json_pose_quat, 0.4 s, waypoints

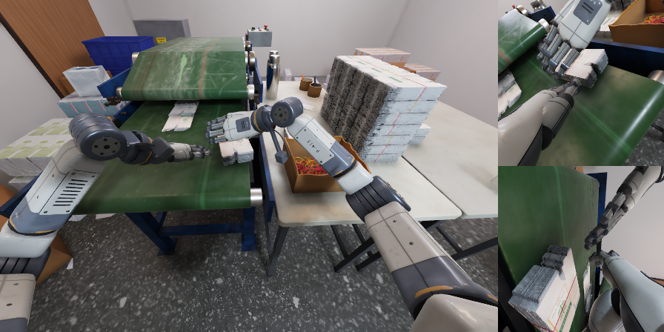R 589 22 63, 74 15 -66, -20 98 0, 96, tips 15 -35 107, 21 129 108, 4 130 109, -13 130 105, -30 123 86. L 437 143 36, -6 -15 -99, -93 38 0, 29, tips 56 -104 74, 26 -141 100, 5 -154 102, -18 -145 97, -40 -123 85. Camera 122 -4 376, 72 -3 -69, -5 -100 0
{"right": {"position": [0.589, 0.022, 0.063], "rotation": [0.412, -0.090, 0.906, 0.039], "gripper": 0.096, "thumb": [0.015, -0.035, 0.107], "index": [0.021, 0.129, 0.108], "middle": [0.004, 0.130, 0.109], "ring": [-0.013, 0.130, 0.105], "little": [-0.030, 0.123, 0.086]}, "left": {"position": [0.437, 0.143, 0.036], "rotation": [0.064, 0.555, -0.828, 0.045], "gripper": 0.029, "thumb": [0.056, -0.104, 0.074], "index": [0.026, -0.141, 0.100], "middle": [0.005, -0.154, 0.102], "ring": [-0.018, -0.145, 0.097], "little": [-0.040, -0.123, 0.085]}}

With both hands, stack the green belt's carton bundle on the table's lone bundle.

{"right": {"position": [0.589, 0.021, 0.033], "rotation": [0.412, -0.094, 0.905, 0.041], "thumb": [0.015, -0.022, 0.117], "index": [0.021, 0.112, 0.121], "middle": [0.004, 0.113, 0.121], "ring": [-0.013, 0.114, 0.118], "little": [-0.029, 0.106, 0.102]}, "left": {"position": [0.439, 0.134, 0.001], "thumb": [0.056, -0.103, 0.074], "index": [0.027, -0.144, 0.095], "ring": [-0.017, -0.144, 0.098], "little": [-0.040, -0.122, 0.085]}}
